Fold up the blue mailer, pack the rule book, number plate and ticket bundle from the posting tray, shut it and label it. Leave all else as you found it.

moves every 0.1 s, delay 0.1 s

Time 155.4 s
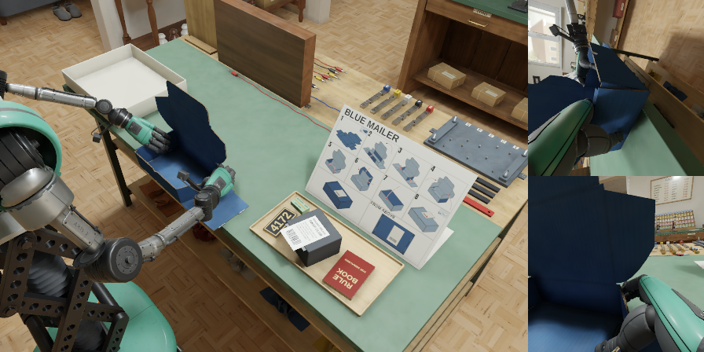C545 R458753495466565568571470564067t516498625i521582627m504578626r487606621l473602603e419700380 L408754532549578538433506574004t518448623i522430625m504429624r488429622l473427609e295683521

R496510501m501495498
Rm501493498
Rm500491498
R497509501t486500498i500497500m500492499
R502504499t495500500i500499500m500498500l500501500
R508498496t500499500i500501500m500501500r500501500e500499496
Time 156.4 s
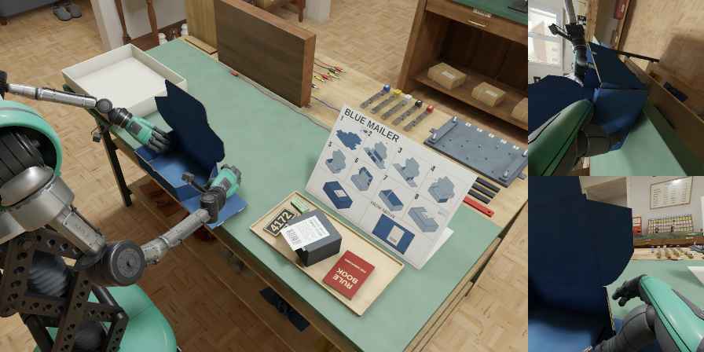C545 R464749490467566568570468564072t517496625i521585628m504580625r487608621l472604602e422699376 L408754533550578537434506575004t518448623i522430625m504429624r488429622l473427609e295683521

R531490471t499488495i500518496m500522500r500510493l500508494
R531492471t499490496m500521500r500507495l499507495
R521495481t499495498r500502499l499503498
R509499493t500501501i500506498r500498502
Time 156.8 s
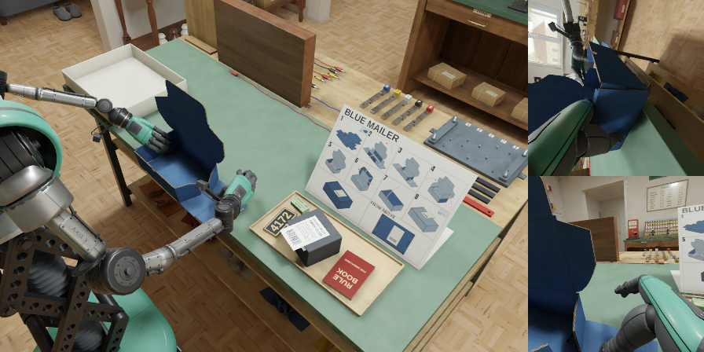C545 R475745478468565568569467564096t515484621i521599626m504603626r487617615l473610598e424696370 L408754532550578537434507575004t518448623i522430625m504429624r488429622l473427609e295683521

Rt500503502i500506498r500496503l500498501
Rt500504501r500496503l499499501
Rt500502501r500495503l499498502
Rr500495502l499498501
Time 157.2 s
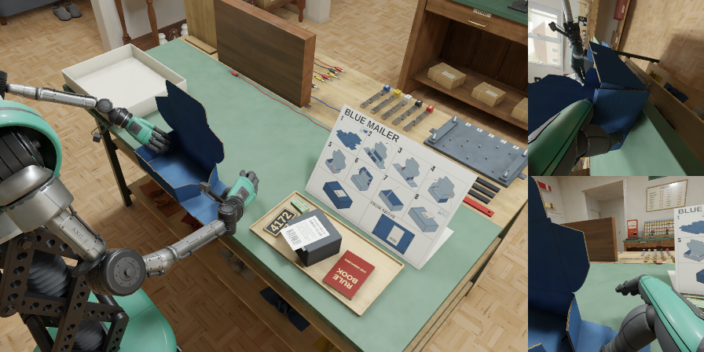C545 R476744477467565568569467564096t515488623i521603625m504606625r487613619l472607601e424695369 L408754532550578537434507575004t518448623i522430625m504429624r488429622l473427609e295683521

R501502503r500495502
hold
Rr500498501l500499501
Rr500499501l501498501
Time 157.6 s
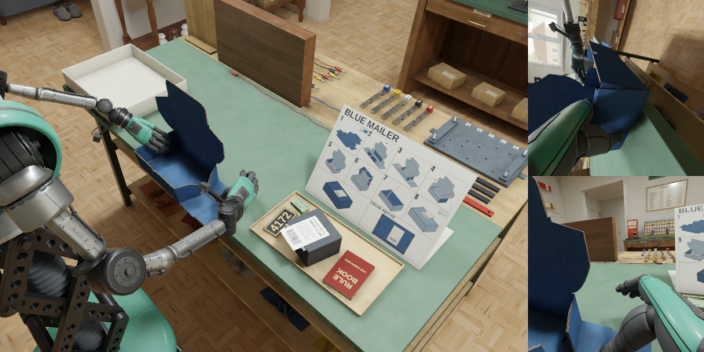C545 R476745477467565568569467564096t515488623i521603625m504606625r488607621l472604602e424696369 L408754532550578537434507575004t518448623i522430625m504429624r488429622l473427609e295683521

Rl500499501
Rl500501500
Lt502474486i499513497m500504499r500504499
L498511502t501479489i499510497m500502499
Lt500483491i499508498m500501499r500503499
L498510502t500485493i500507499m500501500
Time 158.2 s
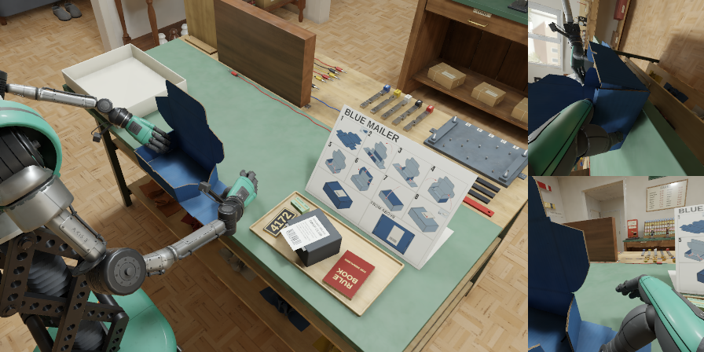C545 R476745477467565568569467564096t515488623i521603625m504606625r488607622l472603603e424696369 L408754533550578537434507575004t518448623i521429625m504428624r488428622l473427609e295683521

Lt499488494i500506499m500501500r500502500
L498512502t499489495i500505499m500500501
L498513502t499490496
L498514502t499491496i500504499
hold
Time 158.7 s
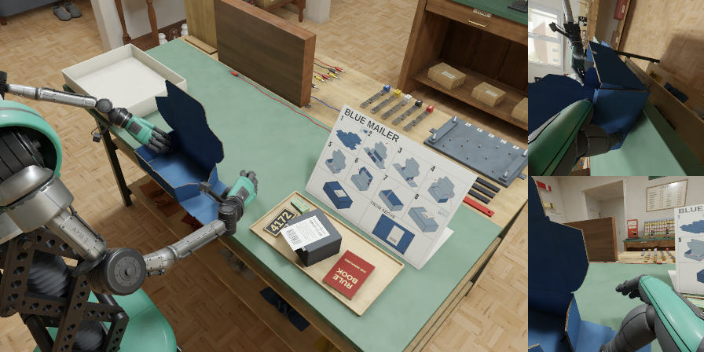C545 R476745477467565568569467564096t515488623i521603625m504606625r488607622l472603603e424695369 L408754533550578537434507575006t517448623i521428625m504427625r488428622l473427609e295683521

Lt499492496m500500499
hold
L498514502
Lt499491496i499505499m500502500l500502500
L498512502
L498509502t499491497l500502500
L498505502l500501500
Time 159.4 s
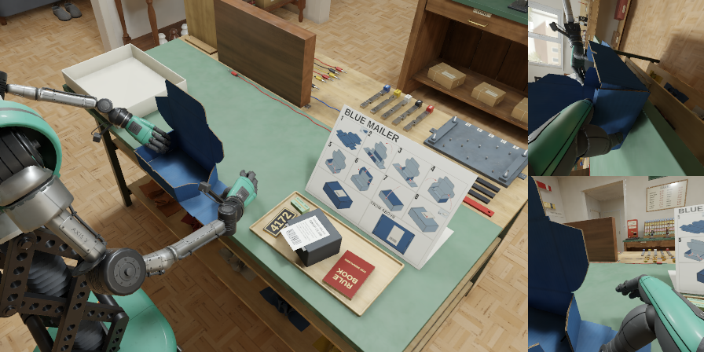C545 R476745477467565568569467564096t515488623i521603625m504606625r488607622l472603603e424696369 L408755532550579536434507575006t517448623i521428625m504427625r488428622l473427609e295683521

L499502502
L499501501
L500501501
hold
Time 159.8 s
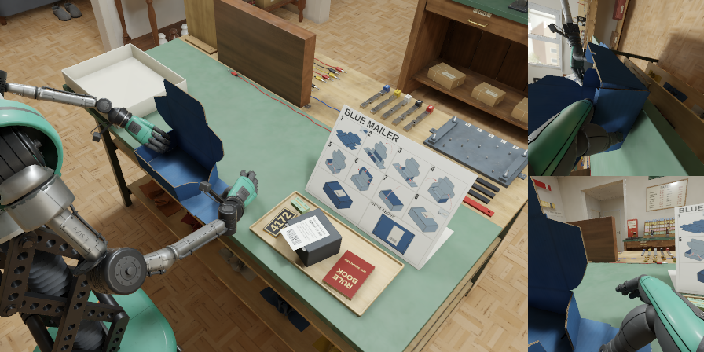C545 R476745477467565568569468564096t515488623i521603625m504606625r488607622l472603603e424696369 L408754533550578537434506575006t517448623i521428625m504427625r488428622l473428609e294682521

hold
L500504502t500485493i500509498m500503499r500503499l500501500
L500507502t500482491i500511498m500504499
L499509502t500481491
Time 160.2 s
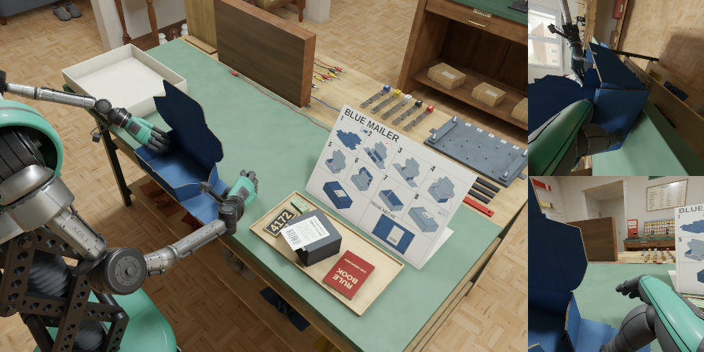C545 R476745477467565568569468564096t515488623i521603625m504606625r488607622l472603603e424695369 L408754533551577538434506575005t517448623i521428625m504427625r488428622l473428609e294682521

L499511502
L499513502
L499515502
hold
